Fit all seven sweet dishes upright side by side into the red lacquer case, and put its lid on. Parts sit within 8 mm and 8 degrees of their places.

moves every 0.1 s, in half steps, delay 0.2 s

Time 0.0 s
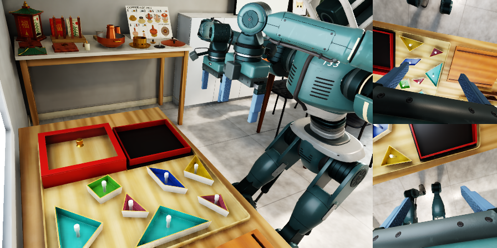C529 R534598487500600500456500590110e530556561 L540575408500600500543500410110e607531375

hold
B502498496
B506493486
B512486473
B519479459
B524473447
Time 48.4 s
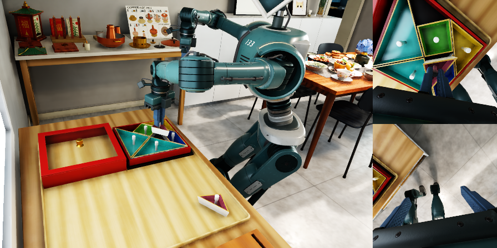C529 R508598572500600500510500599110e544555637 L486633485499600500567500574012e513557417

L499526499
L500532500
L501534499
L500532500
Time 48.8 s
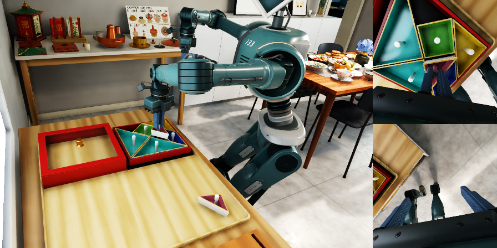C529 R508598572500600500510500599110e544555637 L485637485499600500567500574012e512558418

L500526500
L500518500
L500510500
L500504500500500500515
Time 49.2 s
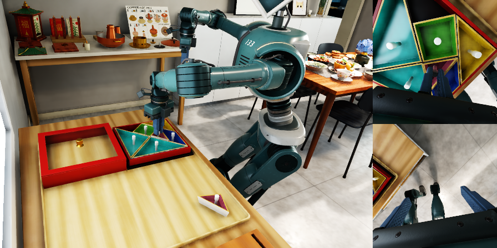C529 R508598572500600500510500599110e544555637 L486643485499600500567500574012e511561419

hold
hold
hold
hold
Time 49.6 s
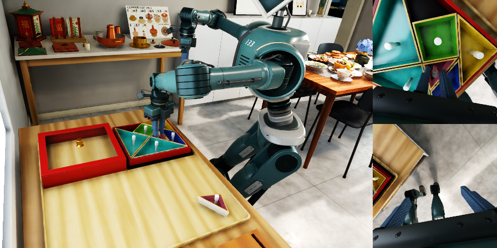C529 R508598572500600500510500599110e544555637 L486644485499600500567500574026e511562419

hold
L500496500
L500488500
L501478499
L503466494500498500500
L508460485500494500500
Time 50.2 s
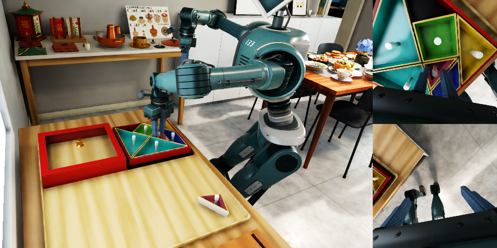C529 R508598572500600500510500599110e544555637 L486642485499600500567500574027e512561418

L522468463500484500500
L539486438500474500500
L554496412500464500500
L562500397500458500500e591504413
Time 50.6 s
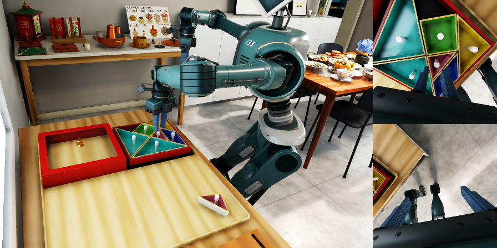C529 R508598572500600500510500599110e544555637 L488636481499600500563500578027e515559414

L567500389500454500500e611510412
L567500389500454497500e626522416
L569500387500454497500e642530425
L569502387499454499500
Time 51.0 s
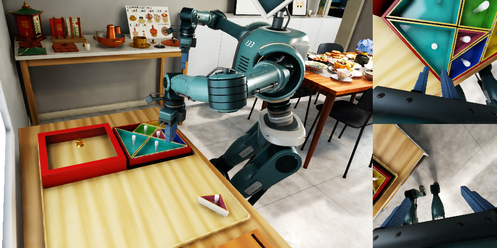C529 R508598572500600500510500599110e544556637 L500635461498600501538500592027e534560396

L570500386499452499500
L569500387499452499500
L569500387499454499500e670546499
L569500387499454499500e661542518
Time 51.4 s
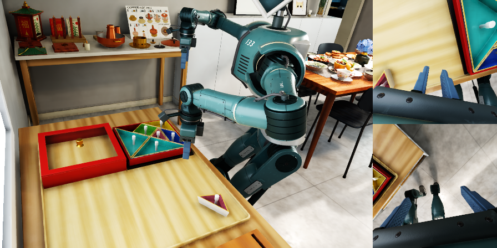C529 R508598572500600500510500599110e544555637 L514635438499600501506499600027e566567384

L565500391499456499500e639534530
L561502399499460499500e615520536
L546508421499470499500e578510530
L531514447499478499500e546506520
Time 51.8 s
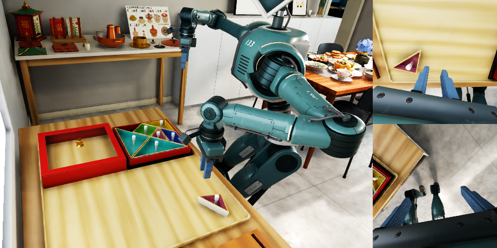C529 R508598572500600500510500599110e544556637 L529635415499600500473499596027e599576387

L514514472
L504512490500496500500
hold
hold
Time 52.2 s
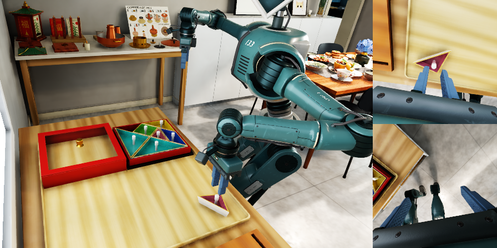C529 R508598572500600500510500599110e544556637 L536637403500600500457500590027e610577392

L500500500
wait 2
L500506500
L500516500499500499500
L500524500
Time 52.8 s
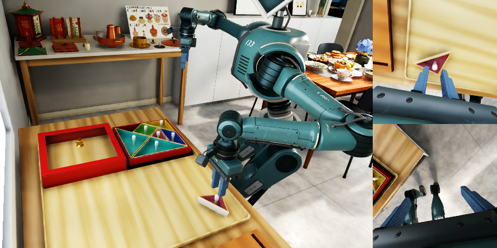C529 R508598572500600500510500599110e544556637 L536638403500600500457500590027e611577392

L500528500
L500526500
L500522500500500500474
L500514500
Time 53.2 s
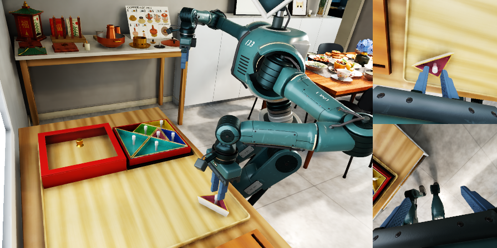C529 R508598572500600500510500599110e544556637 L536643403500600500457501590027e609577391

L500506500
L500502500
hold
hold
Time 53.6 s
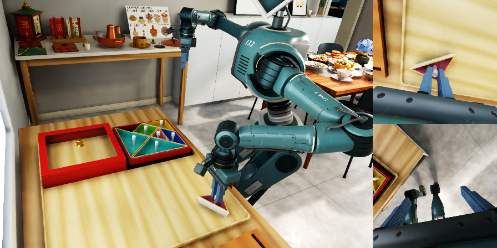C529 R508598572500600500510500599110e544556637 L536646403500600499457501590013e609576391

L500498500
L499490501e503508503
L496476504500502500500
L485450516500510500500
L472428531500522500500
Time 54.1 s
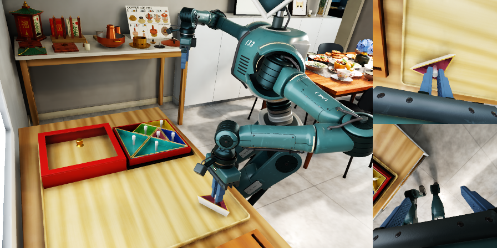C529 R508598572500600500510500599110e544556637 L536645403500600500457501590012e609577391

L451434558500538500500e432492474
L431452580500554500500e390486467
L415476596500564500500e359472466
L411492603501566499500
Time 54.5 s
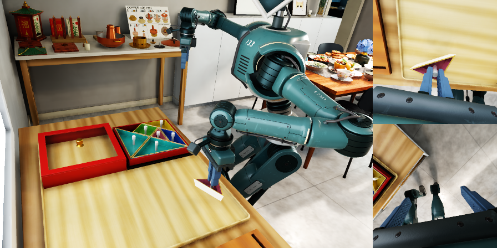C529 R508598572500600500510500599110e544555637 L530633410500600500471500596012e602576388

L411500606503568500500
L411502606501568501500
L411502606501568501500
L410500604501568501500
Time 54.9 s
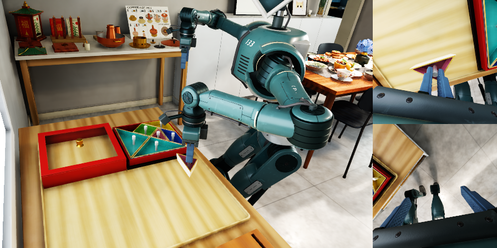C529 R508598572500600500510500599110e544555637 L512630430501600499517501599012e570568383

L408500606501570501500
L410500604501568501500e374474578
L408500606501568501500e382474593
L407500604501568501500
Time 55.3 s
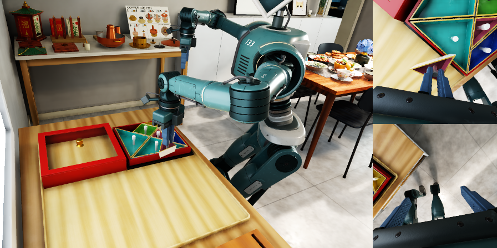C529 R508598572500600500510500599110e544555637 L494630452500600499562501579012e538560393

L407500604501568501500
L407500604501568501500
L412502598501566501500
L419502591501560501500
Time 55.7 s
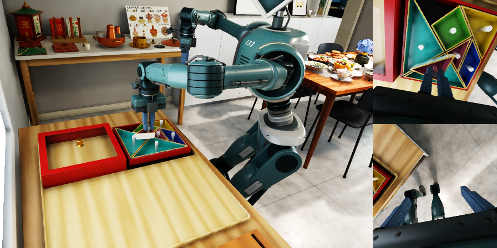C529 R508598572500600500510500599110e544556637 L475630474500600499592500540012e516557413

L437508567501546501500
L459514543501530501500
L477514520501516501500
L489512506
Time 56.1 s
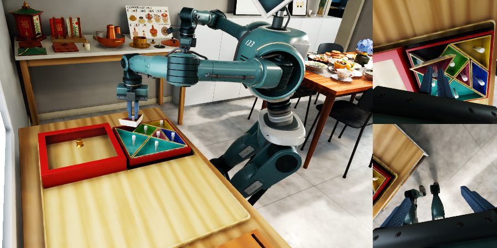C529 R508598572500600500510500599110e543556637 L458631493501600500600499497012e503561436

hold
hold
hold
L500506497
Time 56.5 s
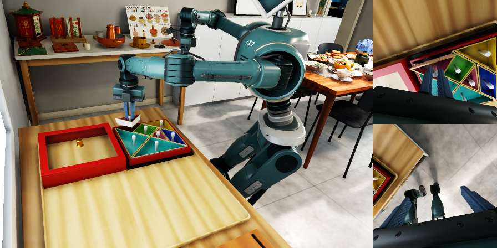C529 R508598572500600500510500599110e544556637 L456633495500600500600500492012e503562438

L498514496499500501500
L498526496
L499532499
L500532500
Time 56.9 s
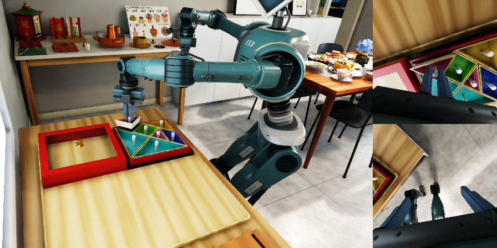C529 R508598572500600500510500599110e544556637 L456635494499600500600500492012e503563438

L500530500501502501500
L500524500
L501516499500500500500
L500510500
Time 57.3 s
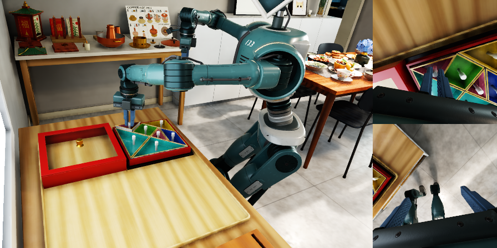C529 R508598572500600500510500599110e544556637 L456642494499600500600501491012e502566438

L500506500500500500515
hold
hold
hold
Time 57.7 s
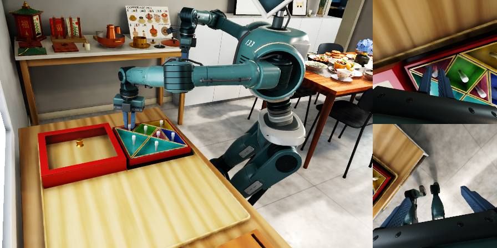C529 R508598572500600500510500599110e544556637 L456644494499600500600501492020e502567438

hold
L500498500
L500496500500500500509
L500488500
L499476499500498500500
L496450496500494500500
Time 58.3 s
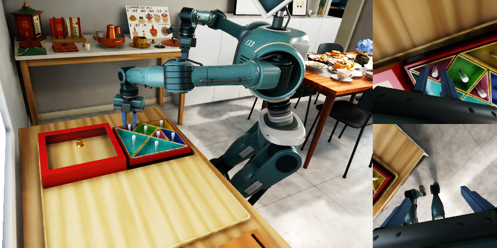C529 R508598572500600500510500599110e544556637 L456643494499600500600501492027e502567438

L489430488501488501500
L473432468504470501500e509464478
L454454446506448500500
L435478423508428500500
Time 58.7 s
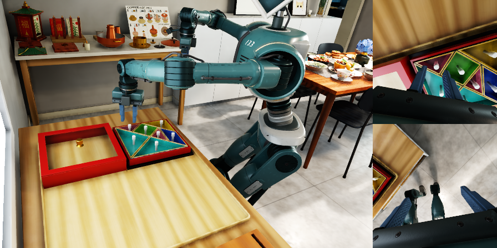C529 R508598572500600500510500599110e544556637 L455634493499600500600501496036e503563436

L423492410511414502500
L413500399512408505500
L414500402509408508500
L415500403508410509500
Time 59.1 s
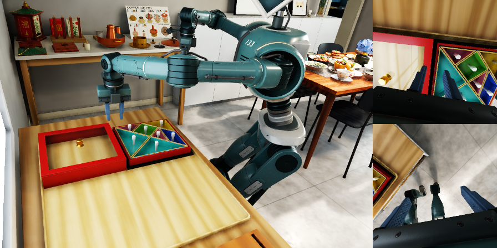C529 R508598572500600500510500599110e544555637 L441628476496600506587500550036e505562431

L423502412506418511500
L439508430503436508500
L459514453500456506500
L479514479500478503500
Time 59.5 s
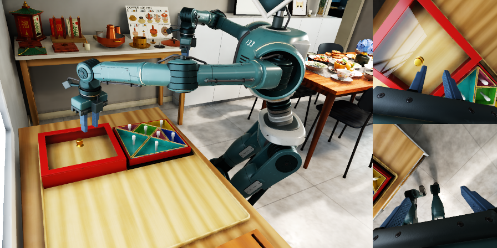C529 R508598572500600500510500599110e544555637 L426628459487599507548500588036e504564432

L491512492500492503500
hold
hold
hold
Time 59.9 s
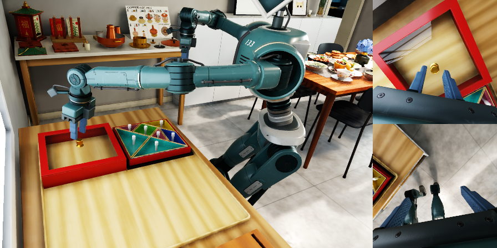C529 R508598572500600500510500599110e544555637 L420630452483598505528500596036e503567436

L500506503
L502514504
L502524504
L500528503
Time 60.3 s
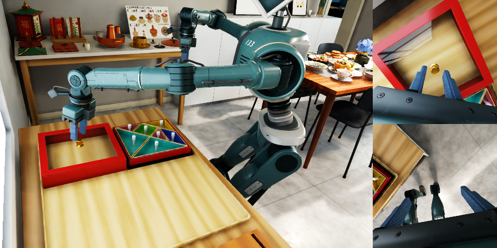C529 R508598572500600500510500599110e544555637 L421631452483598505528500596036e503567435

L500526500
L500522500500500500464
L500512500
L500506500
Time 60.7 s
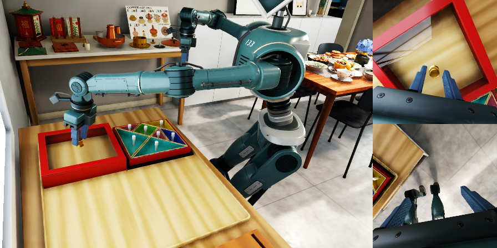C529 R508598572500600500510500599110e544555637 L421637453483598505528500596036e503570436

L500502500
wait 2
L500500500
L500490500
L501476501
L501446501
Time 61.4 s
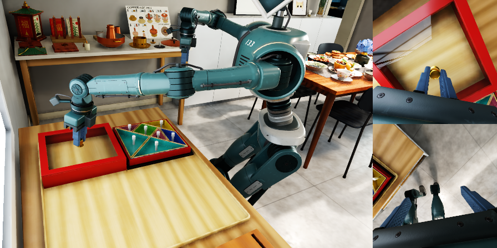C529 R508598572500600500510500599110e544555637 L421638453483598505528500596021e503570437

L503424503
L517426508
L537446519
L567470533e530458436
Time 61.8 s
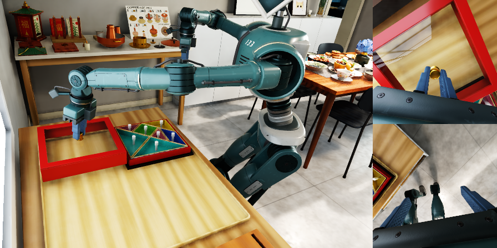C529 R508598572500600500510500599110e544555637 L421629453483598505528500596021e503566434

L590488546
L612496555
L621498560
L627496562
